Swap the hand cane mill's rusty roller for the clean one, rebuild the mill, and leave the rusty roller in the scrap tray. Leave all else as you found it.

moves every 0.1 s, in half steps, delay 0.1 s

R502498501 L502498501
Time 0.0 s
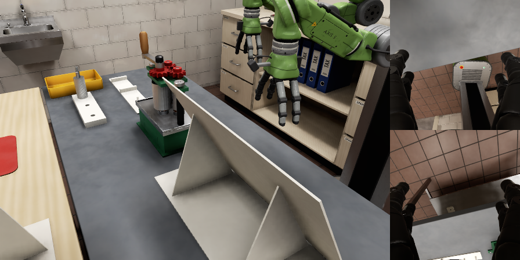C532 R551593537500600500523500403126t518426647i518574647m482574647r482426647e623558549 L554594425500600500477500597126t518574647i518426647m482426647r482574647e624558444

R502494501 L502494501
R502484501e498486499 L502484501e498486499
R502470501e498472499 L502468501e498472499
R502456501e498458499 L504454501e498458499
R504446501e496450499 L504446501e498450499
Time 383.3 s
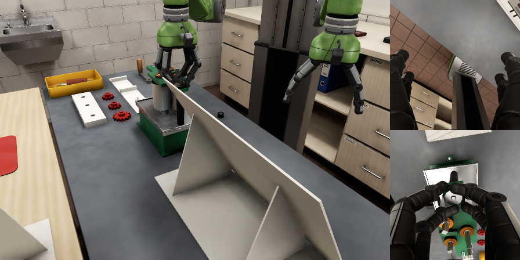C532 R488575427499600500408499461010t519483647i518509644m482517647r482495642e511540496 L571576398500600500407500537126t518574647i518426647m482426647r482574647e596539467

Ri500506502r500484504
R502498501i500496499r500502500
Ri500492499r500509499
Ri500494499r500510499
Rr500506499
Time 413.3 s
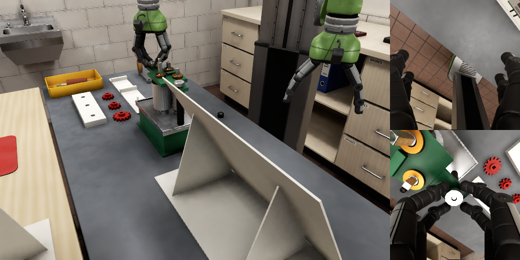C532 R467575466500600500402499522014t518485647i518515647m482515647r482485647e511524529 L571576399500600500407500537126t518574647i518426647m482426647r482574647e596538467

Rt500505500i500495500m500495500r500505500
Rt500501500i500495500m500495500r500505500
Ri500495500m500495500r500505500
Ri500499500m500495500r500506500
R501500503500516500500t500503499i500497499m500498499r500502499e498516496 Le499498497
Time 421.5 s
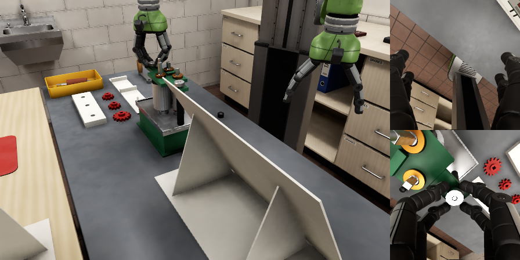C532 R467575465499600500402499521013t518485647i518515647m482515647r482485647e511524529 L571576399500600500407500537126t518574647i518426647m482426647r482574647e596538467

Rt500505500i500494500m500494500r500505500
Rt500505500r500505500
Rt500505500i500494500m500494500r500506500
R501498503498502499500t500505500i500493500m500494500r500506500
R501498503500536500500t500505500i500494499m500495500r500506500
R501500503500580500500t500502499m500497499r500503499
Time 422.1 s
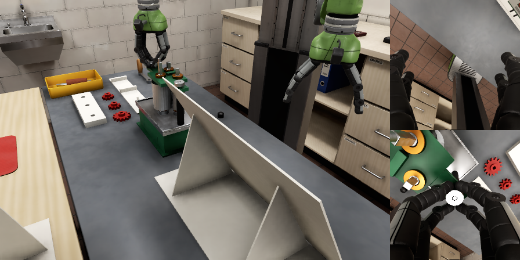C532 R467575465500600500403500524000t519491647i518508648m482507647r482492647e511524529 L571576399500600500407500537126t518574647i518426647m482426647r482574647e596538467

R501500503500604500500t500506497i500491495m500491496r500508496
R500500504500610500500t500510495i500486493m500486493r500512494
R501498503500610500500t500511495i500485492m500485492r500514493
R501498503500610500500t500511495i500485493m500485493r500514493
R501498503500610500500
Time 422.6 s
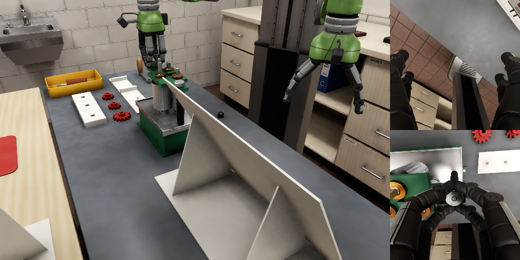C532 R467575466500600500473500596000t519493646i518505646m482505646r482494646e510530528 L571576399500600500407500537126t518574647i518426647m482426647r482574647e596538467

R501498503500610500500
R501498503500610500500
R499498502500610500500e496510495
R499498502500610500500
R499498502502610501500e498502496
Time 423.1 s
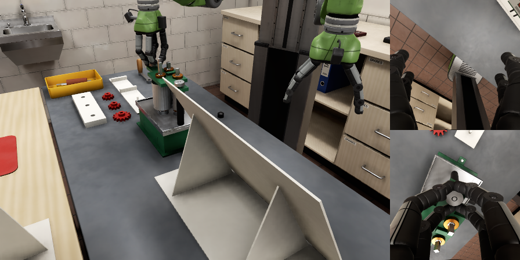C532 R468575465501600500559500581000t519493646i518504646m482506647r482494646e509534527 L571576399500600500407500537126t518574647i518426647m482426647r482574647e596538467

R498498503502610501500e497498498
R498498503500610500500e498496499
R498498503500610500500e498500499
R500498504500610500500e498500499
R500498504500610500500e498500499
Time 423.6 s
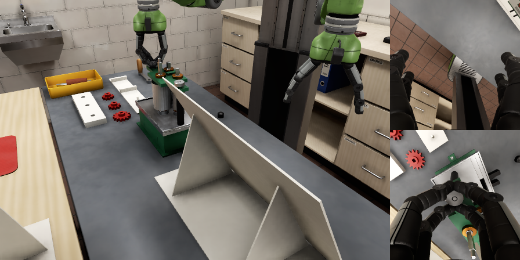C532 R468575465501600500600499493000t519493646i518504647m482506647r482494646e509535527 L571576398500600500407500537126t518574647i518426647m482426647r482574647e596538467

R500498504500610500500e498498499
R500498504500610500500e498498499
R500498504500610500500e497500498
R500498504500610500500e497500498
R500496504500612500500e497498498
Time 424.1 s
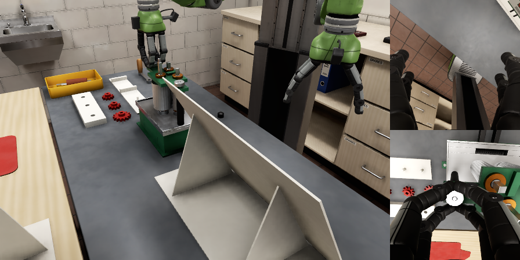C532 R467575465500600500538500408000t519493646i518505647m482506647r482494646e509535527 L571576398500600500407500537126t518574647i518426647m482426647r482574647e596538467

R500496504500610500500e497498498
R500498504500610500500e497500498
R500498504500610500500e497500498
R501496505500610500500e498498499
R501496505500610500500
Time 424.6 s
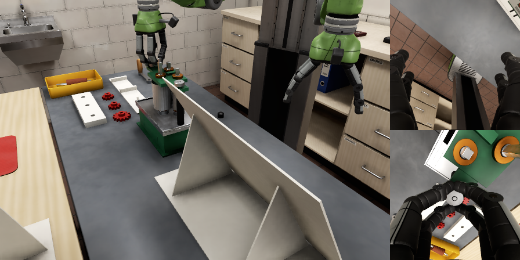C532 R467575465500600500450500413000t519493646i518505647m482506647r482494646e509535527 L571576399500600500407500537126t518574647i518426647m482426647r482574647e596538467

R500498504500610500500e498508496
R500498504500610500500
R501496505500608500500
R501498505500574500500
R501498503500532500500
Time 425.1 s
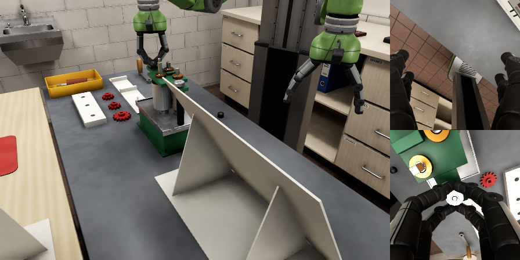C532 R467575465500600500400500493000t519493646i518505647m482506647r482494646e509538526 L571576398500600500407500537126t518574647i518426647m482426647r482574647e596538468

hold
Rt499509496i500488494m500487494r500512495
Rt499506498i500493496m500492496r500508497
Rt499502499i500498498m500497498r500503499
Rt500498500i500503500m500502500r500498500
Rt500493500i500508500m500507500r500492500
Rt500491500i500511500m500508500r500491500
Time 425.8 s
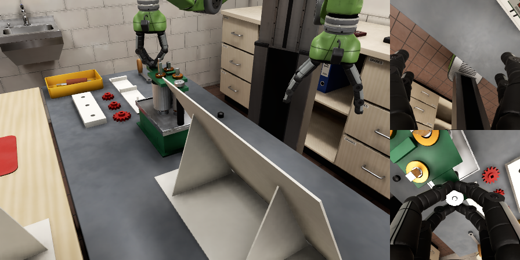C532 R467575465500600500400500499000t519492647i518506646m482507647r482494646e508539526 L571576399500600500407500537126t518574647i518426647m482426647r482574647e596538467

Rt500492500i500511500m500508500r500491500
Rt500497500i500509500m500504500
Ri500502500r500498500
R501498503500496500500t500501500i500498500
R501498503500464500500t500501500r500501500
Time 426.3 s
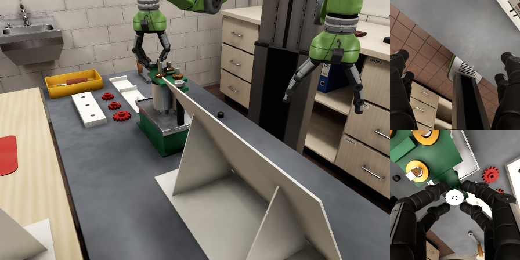C532 R467575465500600500400500499018t519484647i518518646m482515647r482484646e508539526 L571576399500600500407500537126t518574647i518426647m482426647r482574647e596538467

R501498503500424500500
R501500503500402500500
R501500503500396500500
R501500503500396500500
R501498503500396500500
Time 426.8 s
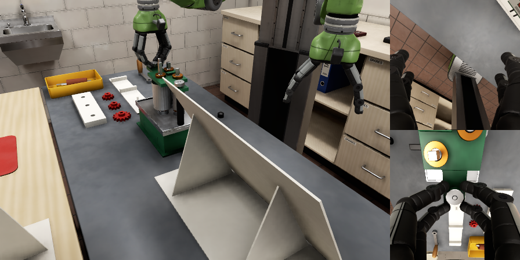C532 R467575465500600500421500439014t519485647i518515646m482515647r482485646e509536526 L571576399500600500407500537126t518574647i518426647m482426647r482574647e596538467

R501498503500394500500
R501498503498394499500
R501498503498396499500
R501498503500396500500
R501500503500396500500e500492500
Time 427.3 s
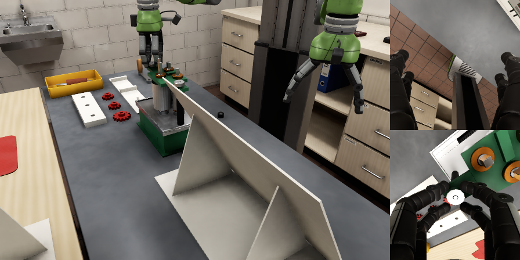C532 R467575465500600500505500400014t519485647i518515646m482515647r482485646e509531528 L571576399500600500407500537126t518574647i518426647m482426647r482574647e596538467

R501500503500394500500
R501498503499394502500e499500497
R502498501500396500500e499502497
R502498501500396500500e498502496
R501498503500394500500e499498497
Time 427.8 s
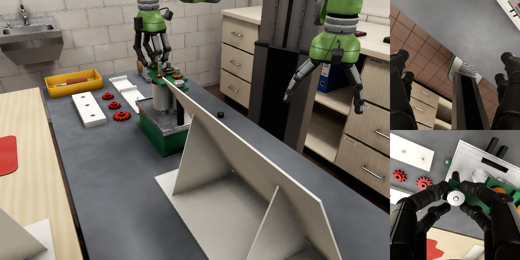C532 R467575466500600500585500447014t519485647i518515646m482515647r482485646e510530528 L571576399500600500407500537126t518574647i518426647m482426647r482574647e596538467

R501500503500394500500e498500499
R501500503500396500500e499500497
R501498503500396500500e499500497
R501498503500394500500e498500499
R501498503500394500500e498500499
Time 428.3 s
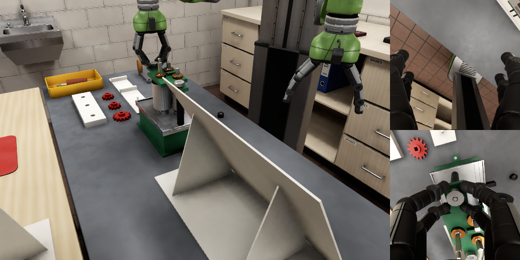C532 R467575466500600501592499539014t519485647i518515646m482515647r482485646e510530528 L571576399500600500407500537126t518574647i518426647m482426647r482574647e596538467

R501500503500396500500e500500500
R501500503498396499500e500500500
R501498503498394499500e500502500
R501498503500394500500e498502499
R502498501499398502500e499500497
